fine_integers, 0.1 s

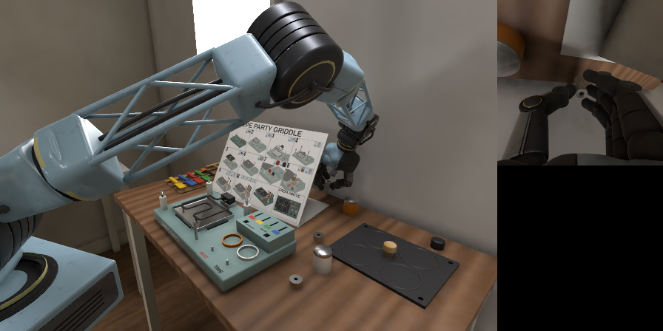R 868 -375 70, 38 29 -88, 9 93 35, 16, tips 0 -19 175, 30 13 176, 0 20 179, -30 14 176. Base. Camera -105 -478 484, 87 36 -34, 38 -93 -3
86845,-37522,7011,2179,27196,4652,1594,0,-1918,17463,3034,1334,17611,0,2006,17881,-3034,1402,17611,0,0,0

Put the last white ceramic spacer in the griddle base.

85617,-39438,7888,1554,26918,3946,114,0,-1241,17237,3034,1404,17603,0,1065,17576,-3034,1424,17600,9,0,-4
